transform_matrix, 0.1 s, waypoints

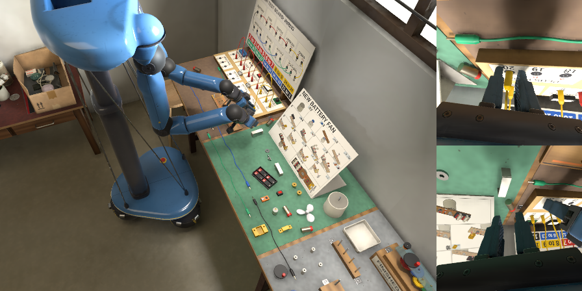R 510 -265 120, 60 24 -77, -37 93 -1, 21. L 580 -117 44, 63 -16 -76, 25 97 0, 21. Base. Camera -54 -1194 1339, 23 56 -80, 93 -37 0
right matrix: -0.709 -0.373 0.598 0.510 -0.289 0.928 0.236 -0.265 -0.643 -0.006 -0.766 0.120; gripper: 0.021
left matrix: -0.739 0.250 0.626 0.580 0.194 0.968 -0.158 -0.117 -0.646 0.004 -0.764 0.044; gripper: 0.021
base: 0.000 0.000 0.000

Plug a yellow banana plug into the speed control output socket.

right matrix: -0.711 -0.375 0.594 0.512 -0.292 0.927 0.235 -0.265 -0.639 -0.006 -0.769 0.120
left matrix: -0.742 0.251 0.621 0.567 0.195 0.968 -0.157 -0.114 -0.641 0.005 -0.768 0.057
